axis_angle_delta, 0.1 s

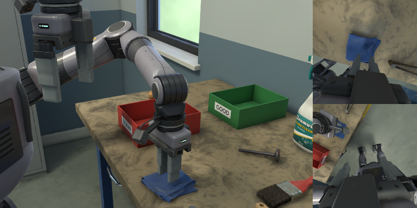R 337 57 305, 0 0 -100, 0 -100 0, 94. L 476 200 55, -1 2 -100, 81 -59 -2, 27. Camera 644 -379 485, -30 87 -39, 95 32 0

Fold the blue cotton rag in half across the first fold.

right position: 0.0 0.0 0.0; rotation: 0.45 0.86 0.23 0.1
left position: 1.5 -2.9 -1.1; rotation: 0.65 0.76 0.00 2.9; gripper: 2.2
